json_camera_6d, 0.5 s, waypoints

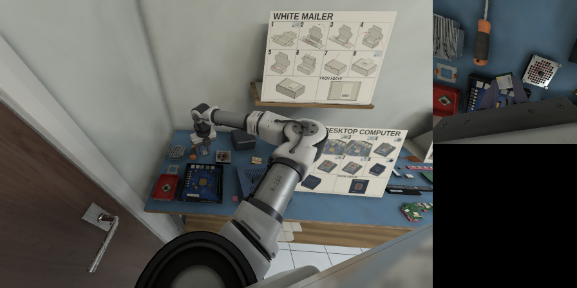R -58 37 726, 0 71 71, 88 -33 33, 29. Base. Head -16 45. Camera 622, 0 -71 -71
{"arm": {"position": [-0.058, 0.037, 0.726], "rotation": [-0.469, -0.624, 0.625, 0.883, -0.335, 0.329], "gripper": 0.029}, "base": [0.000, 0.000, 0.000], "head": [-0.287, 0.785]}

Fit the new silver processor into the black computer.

{"arm": {"position": [-0.060, 0.080, 0.660], "rotation": [-0.886, -0.321, 0.333, 0.463, -0.632, 0.622], "gripper": 0.000}, "base": [0.000, 0.000, 0.000], "head": [-0.285, 0.785]}
